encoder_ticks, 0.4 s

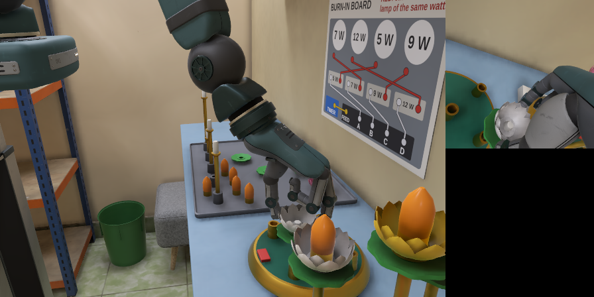R joints 38 53 104 -14 0, 526 -342 929, 0 0 -100, 79 -61 0, 30, tips 15 17 124, 15 79 126, 7 45 64. Torso joints 790. Base. Camera 371 -736 1193, 12 92 -36, 99 -15 -3
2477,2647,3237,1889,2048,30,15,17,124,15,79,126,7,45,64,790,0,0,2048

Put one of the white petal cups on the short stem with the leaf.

2477,2660,3229,1883,2048,15,16,28,123,16,68,124,7,45,64,790,0,0,2048
